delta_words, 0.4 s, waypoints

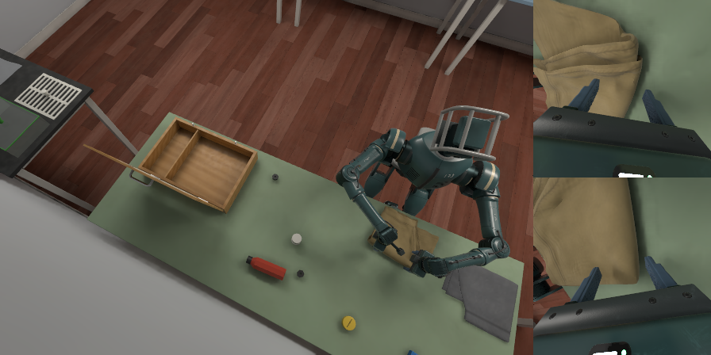R 533 1374 262, 21 98 7, -55 17 -82, 77. L 663 1376 171, -2 97 23, -55 18 -82, 77. Base. Camera 2235, -1 91 40, 100 1 0

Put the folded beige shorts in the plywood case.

R right 1 down 36 away 2 tipaway 0 L down 33 away 2 tipaway 0 B500500500
